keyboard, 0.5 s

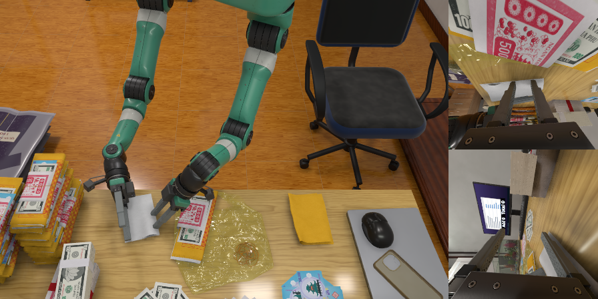R -241 939 512, 26 10 -96, -3 99 10, 80. L -169 983 572, -57 81 -16, 27 0 -96, 32. Base. Camera 998, 2 76 65, 100 -2 0

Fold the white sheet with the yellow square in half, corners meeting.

R> a1 f6
